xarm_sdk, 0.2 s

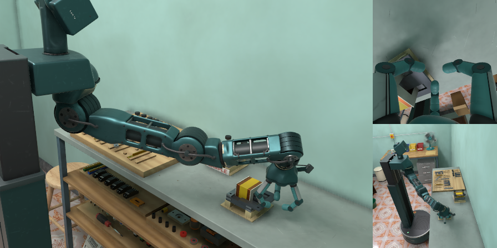R 507 -428 53, 0 0 -100, -80 -60 0, 41, tips 0 -30 136, 22 13 136, -26 15 137. Base. Camera -315 -943 665, 61 71 -36, 77 -64 5
arm.set_servo_cartesian([507.0, -427.6, 52.7, -179.9, 0.2, -53.0])
arm.set_gripper_position(235)
arm.move_thumb(0.0, -30.5, 136.4)
arm.move_index(22.4, 12.9, 136.4)
arm.move_middle(-25.9, 14.9, 136.9)
base.move(0.0, 0.0, 0.0)

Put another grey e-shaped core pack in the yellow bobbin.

arm.set_servo_cartesian([507.4, -431.8, 44.6, -179.7, -0.1, -53.2])
arm.set_gripper_position(238)
arm.move_thumb(0.0, -28.5, 136.4)
arm.move_index(24.6, 14.0, 136.2)
arm.move_middle(-25.5, 14.3, 136.6)
